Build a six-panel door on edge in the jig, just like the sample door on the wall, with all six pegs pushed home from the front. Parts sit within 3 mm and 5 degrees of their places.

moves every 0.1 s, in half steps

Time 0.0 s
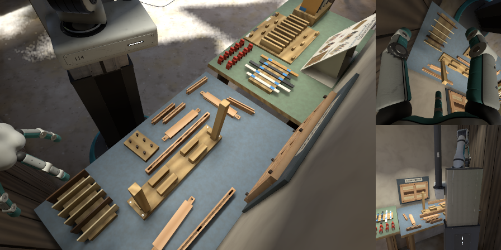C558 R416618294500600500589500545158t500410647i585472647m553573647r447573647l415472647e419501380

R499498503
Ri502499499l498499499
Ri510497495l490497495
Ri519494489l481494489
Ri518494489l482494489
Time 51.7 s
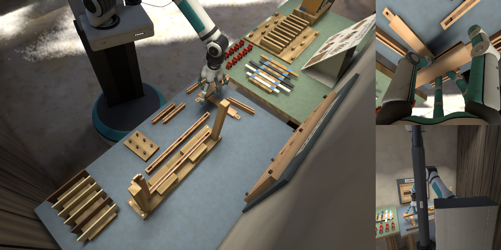C558 R536700430500600500427500568037t500472647i589471645m515521646r485521646l409471645e462579471

hold
hold
hold
R493490497502506499500
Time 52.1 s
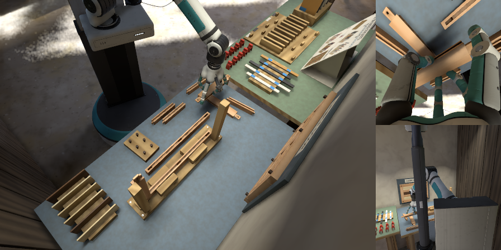C558 R536700430500600500427500568037t500472647i589471645m515521646r485521646l409471645e462579471

R490482492506516498500
R486470486511528498500
R481458479512540497500t500530482m499478491r501476489
R475444473517552496500
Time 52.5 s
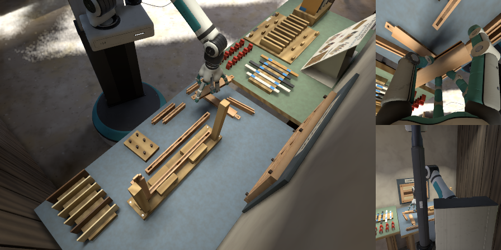C558 R533693427503600507446496584038t500472647i589471645m515521646r485521646l409470645e459576469

R472436473523558494500
R473430470526560495500
R474428472527560497500
R475424473528558495500
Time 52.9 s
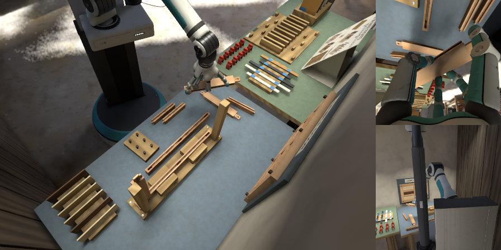C558 R528679421513597522486480597038t500472647i589471645m516521646r485521646l409470645e451572466

R475418473529558493500
R474414472530556494500
R474410472532556493500
R474404472533554492500m500478491r500476489
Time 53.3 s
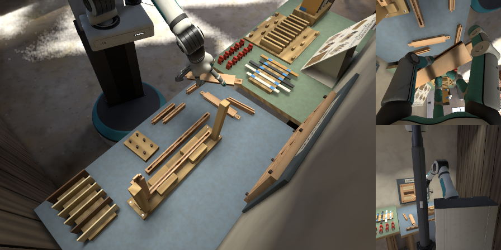C558 R523661416530589534525458588038t500472647i589471645m516521646r485521646l409470645e442567464

R472402473535552491500
R474402472537550490500
R476408475537548490500
R483428478538546489500
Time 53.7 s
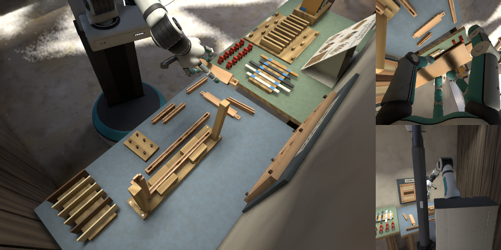C558 R519640410550576541549436560038t500472647i589471645m516521646r485521646l409470645e433563464

R492450481538546489500
R502478482539548490500
R508496480539548490500
R509506477542550491500r499476490
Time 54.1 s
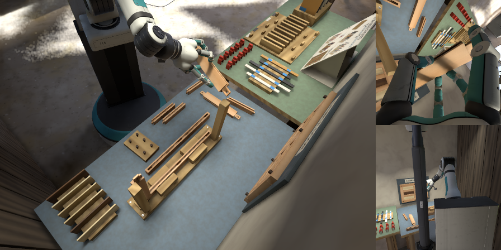C558 R521636406569560540558421519038t500472647i589471645m516521646r485521646l409470645e429562463

R508508473542550491500
R503510469542548491500
R499510467542548491500
R498512461544546490500
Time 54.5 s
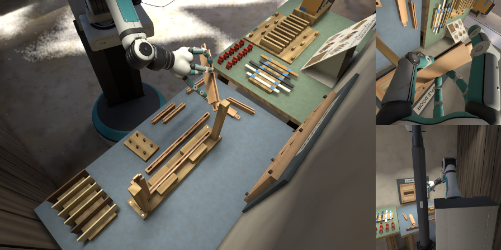C558 R523638398585544528551419472038t500472647i589471645m516521646r484521646l409470645e427563461

R499510460543544485500
R499512452544544483500m501479492
R498512446543542478500
R493518440542542477500
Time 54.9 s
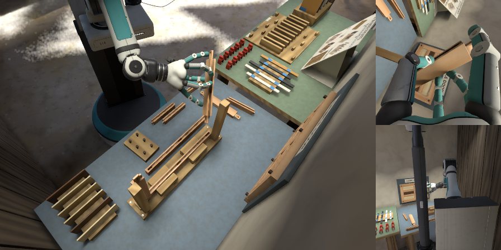C558 R523641387596524511526429435038t500472647i589471645m516521646r484521646l409470645e427566456

R485520435542544477500
R476524432541544475500
R468528430541546475500
R458536427539546476500
